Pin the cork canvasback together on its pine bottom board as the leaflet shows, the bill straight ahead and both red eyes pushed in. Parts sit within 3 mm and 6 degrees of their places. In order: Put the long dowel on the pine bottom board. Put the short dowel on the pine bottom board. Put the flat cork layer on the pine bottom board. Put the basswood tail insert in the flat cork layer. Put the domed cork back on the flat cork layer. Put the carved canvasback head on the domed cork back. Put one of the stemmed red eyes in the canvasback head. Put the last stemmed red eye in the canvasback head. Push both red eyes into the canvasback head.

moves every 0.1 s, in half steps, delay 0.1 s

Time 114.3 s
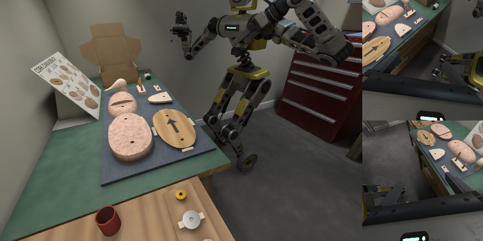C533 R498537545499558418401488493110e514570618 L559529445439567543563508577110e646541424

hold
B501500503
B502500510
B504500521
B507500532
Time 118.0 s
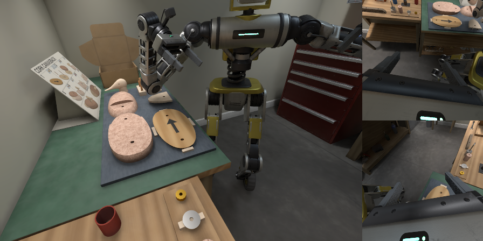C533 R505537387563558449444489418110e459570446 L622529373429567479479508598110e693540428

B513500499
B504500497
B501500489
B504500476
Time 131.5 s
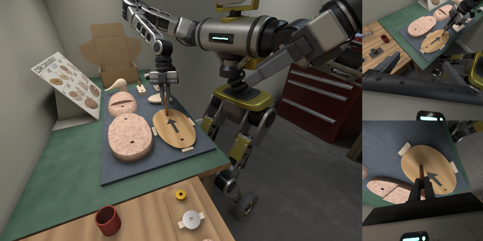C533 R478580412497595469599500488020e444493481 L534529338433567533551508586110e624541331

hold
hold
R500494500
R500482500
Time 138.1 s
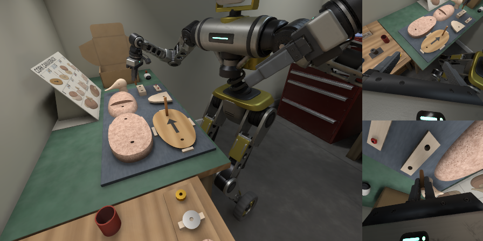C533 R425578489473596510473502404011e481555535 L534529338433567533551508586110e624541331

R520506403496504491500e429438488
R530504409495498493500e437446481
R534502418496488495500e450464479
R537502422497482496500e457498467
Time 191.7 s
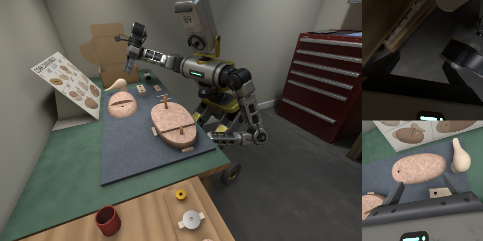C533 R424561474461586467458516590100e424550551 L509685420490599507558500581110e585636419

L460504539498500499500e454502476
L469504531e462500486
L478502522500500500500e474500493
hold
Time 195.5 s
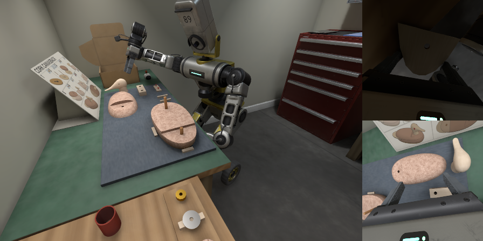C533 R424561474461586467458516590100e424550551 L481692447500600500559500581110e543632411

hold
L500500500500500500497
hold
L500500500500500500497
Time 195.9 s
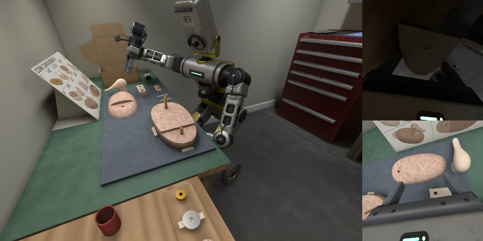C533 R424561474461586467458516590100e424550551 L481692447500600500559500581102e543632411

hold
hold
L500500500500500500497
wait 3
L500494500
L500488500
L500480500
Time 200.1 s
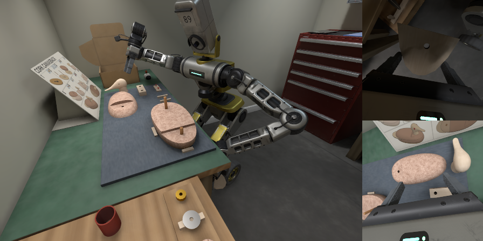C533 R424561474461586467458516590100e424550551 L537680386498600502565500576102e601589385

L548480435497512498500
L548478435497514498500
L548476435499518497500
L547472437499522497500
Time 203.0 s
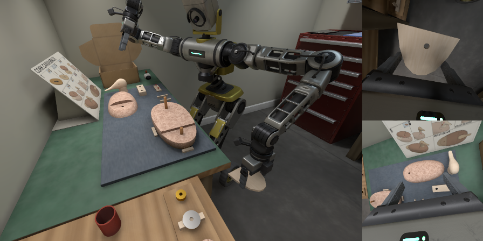C533 R424531474461586467458516590100e424520551 L560635356500600500588500548102e610540388

R500460500e500458500 L502460501e500460500
R500460500e499458502 L500458500e498460499
R500458500e500456500 L500456500e498456499
R500454500e500456500 L500456500e498456499
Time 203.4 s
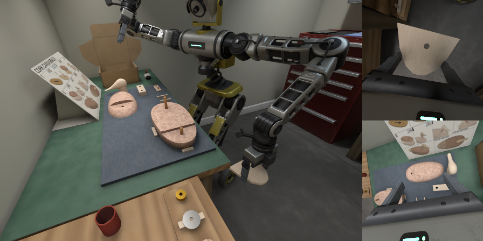C533 R424522474461586467458516590100e424511551 L560626356500600500588500548102e610531389

R500456500e500458500 L500456500e500458500
R500462500e501460503 L500462500e498462499
R500472500e500466504 L500472500e497466498
R500482500e500478504 L500484500e497478498
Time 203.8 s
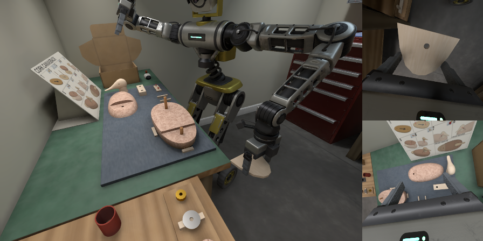C533 R424513474461586467458516590100e424502551 L560618356500600500588500548102e610522388

hold
L500498500
hold
hold
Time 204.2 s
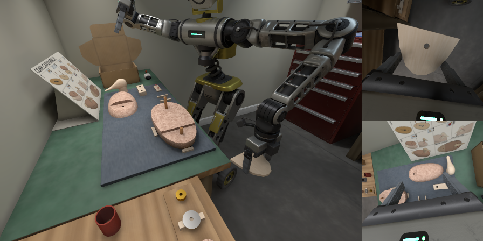C533 R424513474461586467458516590100e424501551 L560617356500600500588500548102e610521388

hold
L500490500500502500500
L500480500
L500466500500502500500
L499450502500504500500
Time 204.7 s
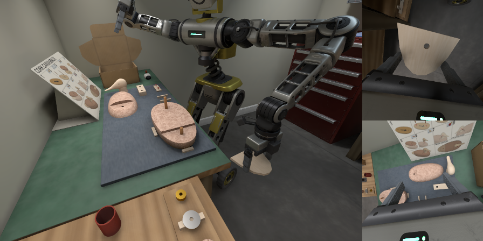C533 R424512474461586467458516590100e424501551 L560614356500600500588500547102e611519389

L500432500500506500500
L498418499501506498500
L498410499501508498500e517468519
L497410501500508500500
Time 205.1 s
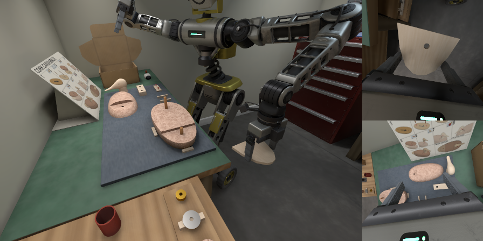C533 R424512474461586467458516590100e424501551 L559598356501600500590500543102e614510392

L487414502500506500500
L474422501501506498500
L453438499501506498500
L434456500501506498500
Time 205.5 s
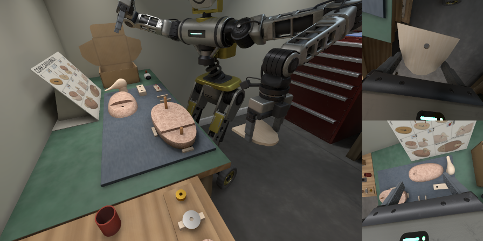C533 R424512474461586467458516590100e424501551 L555580356501600499592499539102e614511392

L419472501
L411484503498502499500
L408492505498502499500
L408494508
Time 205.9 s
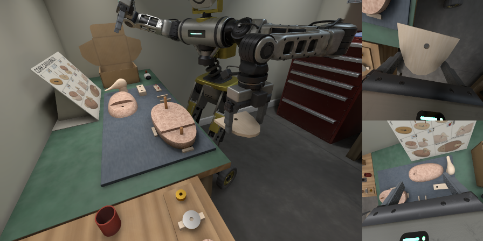C533 R424512474461586467458516590100e424501551 L537574357502600499593499536102e600531382

L411496507e411548471
L414500509498502499500e418518475
L415500512e425500479
L418500511500500500500e429494483
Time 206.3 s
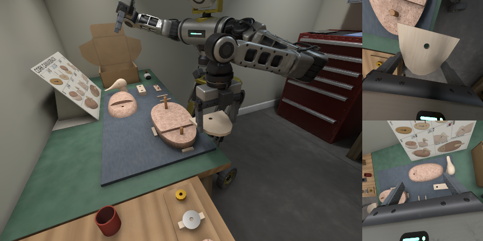C533 R424512474461586467458516590100e424501551 L517574358503600499594498535102e581537376

L422500512e432490487
L431502509e438496493
L448512507e455502498
L467522506
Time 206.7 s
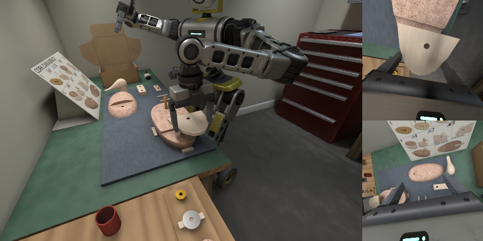C533 R424512474461586467458516590100e424500551 L501574360503600499594498535102e568536374

L483522502
L496518500
L500510500
hold
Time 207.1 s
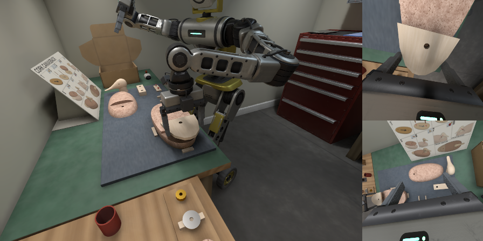C533 R424512474461586467458516590100e424500551 L498578361503600499594498535102e566538374

hold
L500500500
L500502500
L500504500
L501508498
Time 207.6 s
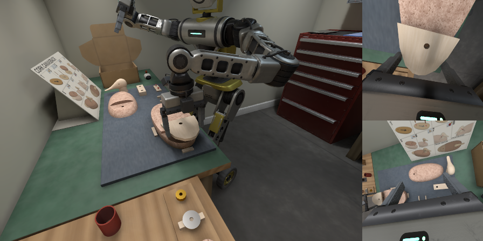C533 R424512474461586467458516590100e424500551 L498579361503600499594498535102e566538374

L501510498502500501500
L501510498
L500510500
L500512500
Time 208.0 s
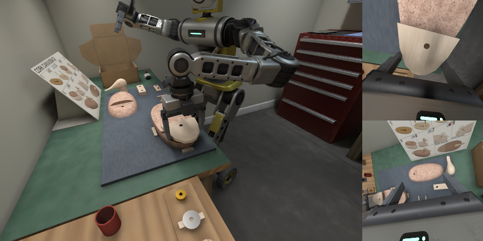C533 R424512474461586467458516590100e424500551 L498581360502600500594498535102e567538375

L500512500
L501512498
L501510498
L500510500
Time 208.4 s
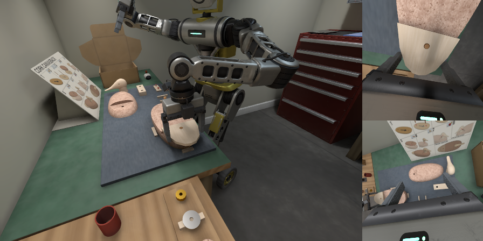C533 R424512474461586467458516590100e424500551 L498584360502600500594498535102e567539375

L500510500
L500512500
L499510502
L499508502
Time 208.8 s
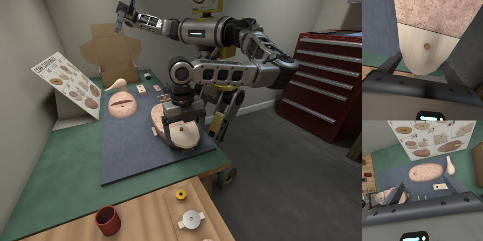C533 R424512474461586467458516590100e424500551 L498586360502600500594498535102e567540375

L500506500
hold
hold
L500502500500500500509
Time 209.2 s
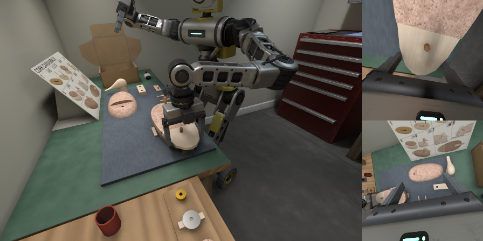C533 R424512474461586467458516590100e424500551 L498587360502600500594498535102e567540375

hold
hold
hold
R500500500500500500460 L500496500
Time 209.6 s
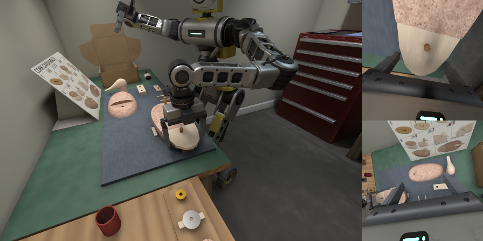C533 R424512474461586467458516590100e424500551 L498587360502600500594498535110e567541375

R498504499502498501460 L500486500
R497508498503494502460 L500472500
R496512495506488501460 L499454502500498500500
R492518493511484501460 L497442505500496500460
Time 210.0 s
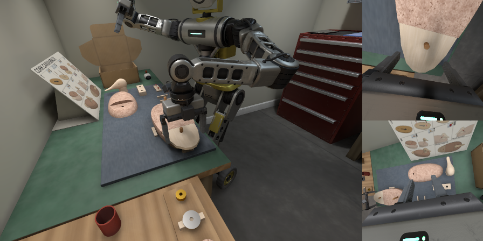C533 R423514474462587467454513588020e423501551 L498581360502600500593498536110e567538375

R488526489515478502480 L489454515500486500460
R485532487519470504500 L483474527500476500460e484482496
R483540486522464506500 L476492539498464499460e483488497
R481544485525462505500 L470500550498454499460e475494500
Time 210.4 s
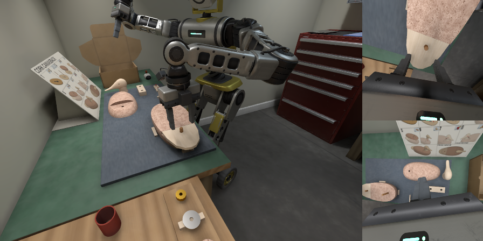C533 R420521471466590472436500577000e422504549 L494574366502600499585499552031e563535374

R480544482527460506500 L464504560500444500469e465494501
R479546481527458506500 L460502567499438502500e464498503
R478546483525458505500 L459502569499436502500e459496504
R478546483526456503500 L457502568499436502500e456492505
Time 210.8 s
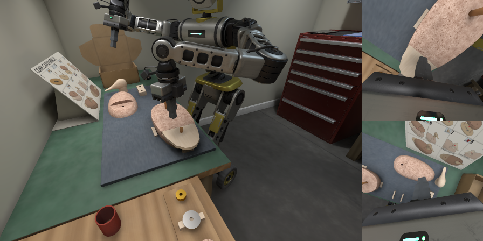C533 R415531467470593481416484551000e421506543 L486575380502600499554499584000e555534374

R478546483524456502500 L457504568500436500500
R480546482524456502500 L459504569500434500500e448500512
R479544484523456499500 L459504569500434500500e449494513
R480544482522456498500 L459502569499436502500e447496516
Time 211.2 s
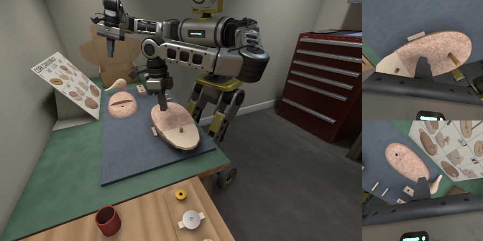C533 R411541463475596490404476516000e419509538 L476576395502600500508500600000e543533377

R479544481522456498500 L459502569499436502500
R478546483523454497500 L459502569499434502500e443498523
R478546483521454496500 L459504569500434500500e442488525
R479544484521456496500 L457502568500436500500e442492529
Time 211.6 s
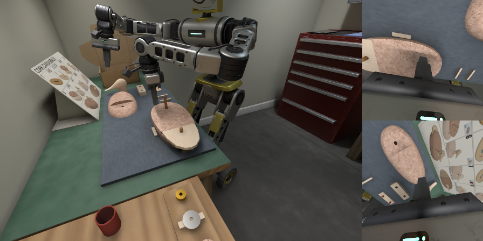C533 R406552459479598498405479478000e419512531 L467576410502600500459501591000e531532381

R480544482520456493500 L457502568499436502500e445500533
R480546482520454493500 L459504569499434502500
R478544483518454492500 L459504569500434500500
R478544483517454491500 L459502569500436500500
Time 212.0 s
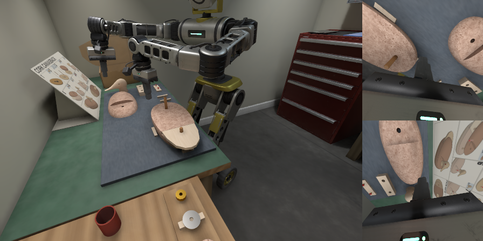C533 R401562455484598507417491445000e419515522 L457577426502600500421501561000e518533390

R480544482518454489500 L459502569499436502500
R480544482516454488500 L459502569499436502500
R480544482516454488500 L459504569501436503500
R479542484516456488500 L457504568501436503500
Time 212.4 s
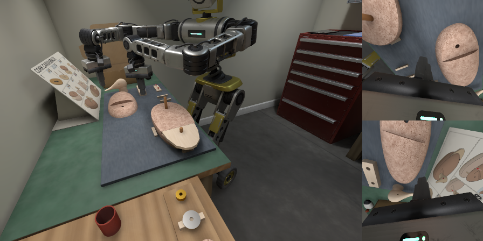C533 R397572451489598515441506419000e421519512 L448578441501600500401501516000e507534401

R481538485516460488500 L459502564500438500500
R482532487512466491500 L463502562500442500500
R487526490508472493500 L469502551499450502500
R491520492507478495500 L475502541499462502500
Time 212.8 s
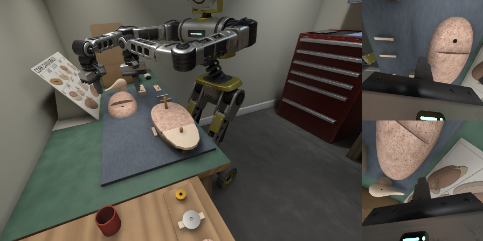C533 R393579448492597523465518408000e424522503 L439578454501600500404501473000e498533414

R492512493505486496500 L484500528500474500500
R496508495504492497500 L491500516500484500500
L496500507
R500502500500498500500
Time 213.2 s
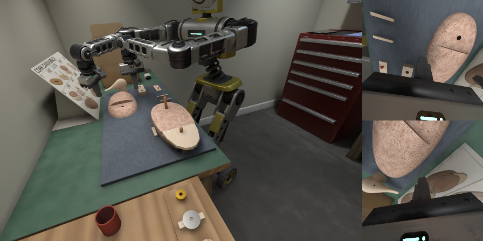C533 R392581447492597525473522406000e426523499 L437578458501600500409501460000e496533419

R500500500
hold
hold
R503508499 L498508499
R504518500 L496516500
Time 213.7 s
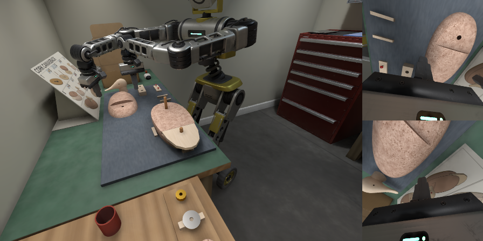C533 R392581447492597525473522406000e426523499 L437579458501600500408500460000e496533419

R504532500 L494530499
R506542501 L492542498501500503500
R506544501 L495544497
R503540502 L497540498
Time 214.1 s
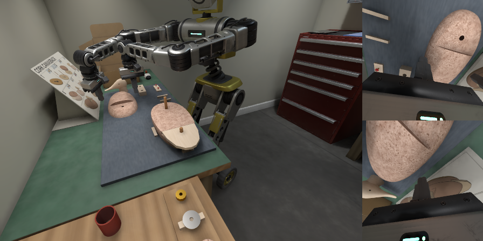C533 R393589447492597525473522406000e426527499 L435586458500600500408500460000e497537420

R502532501 L496534500
R503526499 L497526501
R503516499 L497514498
R504508500 L494506499
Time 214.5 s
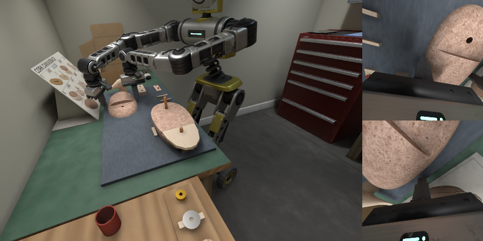C533 R394595447492597525473522406000e427530499 L435593457500600500408500460000e497539421

R508502502 L494502499
R511500501499500497500 L492500498499498502500
R512500500500500496500 L489498496500498504500
R514502499501500494500 L487498495500500504500
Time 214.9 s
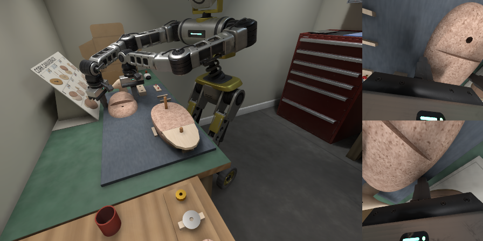C533 R396596448493597524473522406000e426530500 L433593457499600500409499459000e497539422

R522504498 L483496493499500506500
R526506499502498492500 L478496490498498508500
R529506498 L478496490497498510500
hold
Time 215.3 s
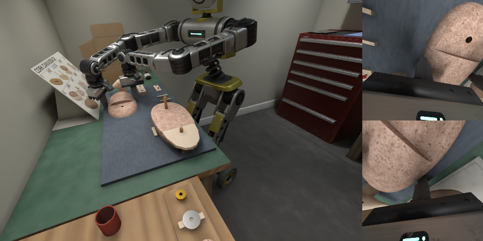C533 R396596448493597525474522406000e426530500 L433593457499600500409499459000e496539422

hold
R529498498 L478488490
R529486498 L478478490
R529466498 L478460490
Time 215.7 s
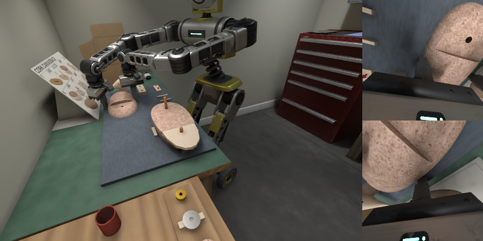C533 R396595448492597525474522406000e426530500 L433592457500600500409500459000e496538422

R529448498501502489500 L481444489499500511500
R533436498502508488500 L486434481499506511500
R536432497504514489500 L492432473499514511500
R541442496501522489500 L499440465499522511500
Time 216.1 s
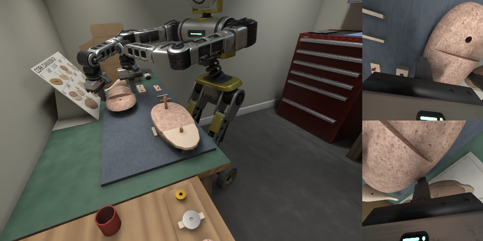C533 R396583448493597525470522407000e425523501 L434580456500600500407500463000e496532418

R547456494501528489500 L502454460499528511500
R552470493501532489500 L506470457499532511500
R556478490500534488500 L507478456501534510500e525500455
R559484489500534488500 L506482457501536510500
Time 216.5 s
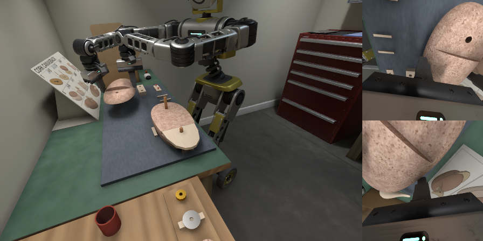C533 R401575448498597525451521416000e424521502 L439572448499600500401500484000e501530409

R561484489500536488500 L505484459501538510500
R562484487497536489500 L503484463503538511500
R563482485497534489500 L500484463503538511500
R565484482497534489500 L500484468503540511500
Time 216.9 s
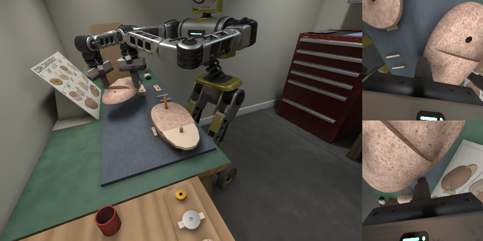C533 R407572448505597524429521432000e424520504 L445569437500600501401500512000e506529401

R566484480495536488500e500482504 L499484469503540511500e510498483
R567484478494536490500 L499486474505540512500e521498475
R568482476493536492500 L498488478508540511500
R569484475492536489500 L497488480506540510500
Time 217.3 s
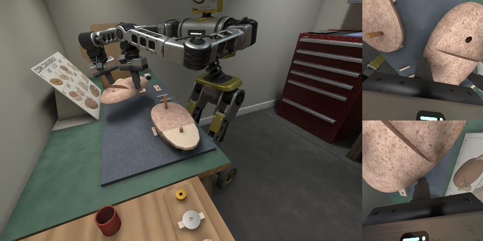C533 R416570448512597522414521454000e423518507 L449567427500600500408500539000e512528394

R568484474491536491500 L496488482506540510500
R568484472491536491500 L497490485507540508500
R569484470491538491500 L496490486507542508500
R569484467491538492500 L494492490509542509500
